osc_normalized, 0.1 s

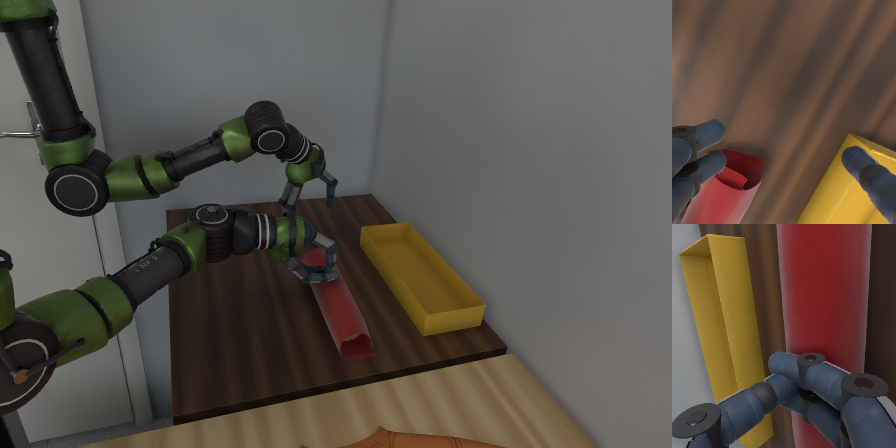R 538 31 884, 72 0 -69, -69 -1 -72, 0, tips 0 2 140, 12 -1 144, -12 -1 144. L 552 223 912, 20 9 -98, 91 37 21, 79, tips 0 49 146, 12 -48 147, -12 -47 147. Base. Camera 303 -651 1379, 29 83 -48, 95 -29 7

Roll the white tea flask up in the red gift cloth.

[0.000, 0.000, 0.000, 0.000, 0.000, 0.000, 1.00, 0.000, -0.039, 0.014, 0.000, 0.036, 0.009, 0.000, 0.029, 0.015, 0.000, 0.000, 0.000, 0.000, 0.000, 0.000, -0.26, 0.000, 0.000, 0.000, 0.000, 0.000, 0.000, 0.000, 0.000, 0.000, 0.000, 0.000, 0.000]
